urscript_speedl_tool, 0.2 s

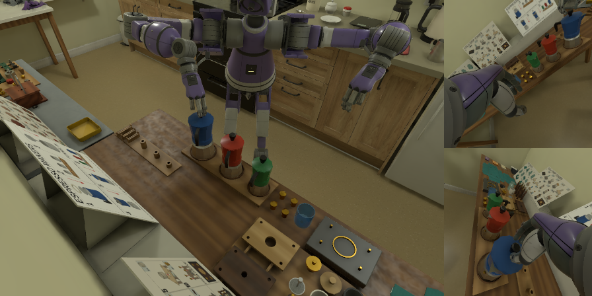R -82 596 819, 5 100 -2, 26 -3 -97, 31, tips 14 24 124, 24 69 125, 7 70 125, -10 41 65. L 440 527 758, 0 100 0, 71 0 70, 34, tips 15 -22 124, 24 -71 125, 6 -72 126, -10 -40 66. Base. Camera 832, 0 70 72, 100 0 0

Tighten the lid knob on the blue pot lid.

speedl(in_tool([-0.003, -0.002, 0.001, 0.10, 0.03, -1.57]), a=5) # right
rq_move(172) # right
set_thumb([0.000, 0.000, 0.000]) # right
set_index([0.000, 0.000, 0.000]) # right
set_middle([0.000, 0.000, 0.000]) # right
set_ring([0.000, 0.000, 0.000]) # right
speedl(in_tool([0.000, 0.000, 0.000, 0.00, 0.00, 0.00]), a=5) # left
rq_move(163) # left
set_thumb([0.000, 0.000, 0.000]) # left
set_index([0.000, 0.000, 0.000]) # left
set_middle([0.000, 0.000, 0.000]) # left
set_ring([0.000, 0.000, 0.000]) # left
set_base([0.000, 0.000, 0.00])
